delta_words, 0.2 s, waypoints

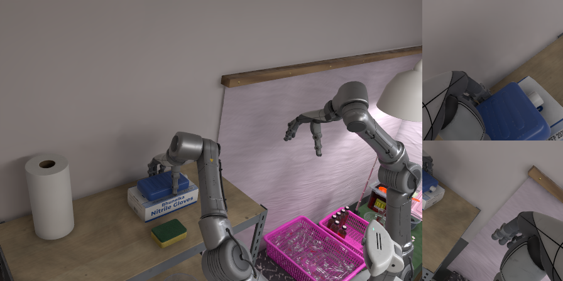R 363 532 1021, 0 100 0, -63 0 78, 104, tips 9 -10 133, 25 112 135, 7 113 135, -11 113 131. L -70 718 1001, 0 100 0, 62 0 -78, 101, tips 9 8 133, 25 -109 136, 7 -110 135, -11 -111 131. Camera 805, 5 47 88, 99 -11 0

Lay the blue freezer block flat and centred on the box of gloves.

R right 0 tipaway 0 L up 2 cw 1 open 2t500501500i500497499m500499500r500499500
